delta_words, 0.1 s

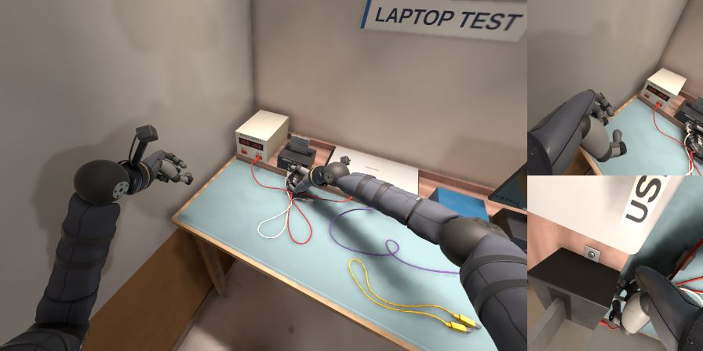R 92 538 591, -69 7 72, 4 100 -6, 0, tips 14 37 106, 18 56 110, 7 45 63, -10 43 56, -22 41 51. L -196 380 411, 59 72 36, 54 -1 -84, 16, tips 17 -26 106, 17 -69 108, 6 -44 74, -10 -40 66, -21 -39 60. Base. Camera 1406, 0 69 72, 100 0 0

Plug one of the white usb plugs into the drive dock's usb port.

R right 3 up 2 away 3 tipaway 0t506521486i506478482m500500500r499500500l501499501 L right 0 open 1t500500500i500499500m500500499r500500500l500500500 B500500500
